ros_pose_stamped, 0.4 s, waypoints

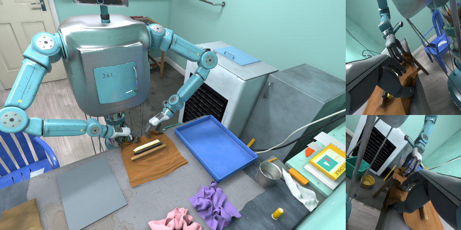R 260 -18 22, 4 24 -97, 17 96 24, 44, tips 15 17 124, 21 76 125, 4 76 125. L 260 122 24, 4 -26 -97, -16 95 -26, 47, tips 15 -17 124, 21 -77 125, 4 -79 125. Base. Camera 945 -253 814, -62 46 -64, 53 84 9
right_pose: {position: {x: 0.2605, y: -0.0185, z: 0.0220}, orientation: {x: 0.086, y: 0.989, z: 0.122, w: 0.011}}
right_gripper: {position: 0.0435}
right_thumb: {thumb_x: 0.0154, thumb_y: 0.0173, thumb_z: 0.1240}
right_index: {index_x: 0.0211, index_y: 0.0756, index_z: 0.1253}
right_middle: {middle_x: 0.0041, middle_y: 0.0761, middle_z: 0.1249}
left_pose: {position: {x: 0.2597, y: 0.1220, z: 0.0245}, orientation: {x: -0.084, y: 0.988, z: -0.130, w: 0.009}}
left_gripper: {position: 0.0469}
left_thumb: {thumb_x: 0.0152, thumb_y: -0.0165, thumb_z: 0.1244}
left_index: {index_x: 0.0210, index_y: -0.0774, index_z: 0.1254}
left_middle: {middle_x: 0.0039, middle_y: -0.0794, middle_z: 0.1250}
base: {forward: 0.0000, left: 0.0000, turn_left: 0.000}

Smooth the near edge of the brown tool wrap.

right_pose: {position: {x: 0.2601, y: -0.0186, z: 0.0216}, orientation: {x: 0.086, y: 0.989, z: 0.122, w: 0.011}}
right_gripper: {position: 0.0325}
right_thumb: {thumb_x: 0.0155, thumb_y: 0.0253, thumb_z: 0.1230}
right_index: {index_x: 0.0211, index_y: 0.0677, index_z: 0.1243}
right_middle: {middle_x: 0.0041, middle_y: 0.0720, middle_z: 0.1239}
left_pose: {position: {x: 0.2612, y: 0.1223, z: 0.0241}, orientation: {x: -0.084, y: 0.988, z: -0.130, w: 0.010}}
left_gripper: {position: 0.0425}
left_thumb: {thumb_x: 0.0153, thumb_y: -0.0189, thumb_z: 0.1244}
left_index: {index_x: 0.0210, index_y: -0.0755, index_z: 0.1254}
left_middle: {middle_x: 0.0039, middle_y: -0.0756, middle_z: 0.1250}
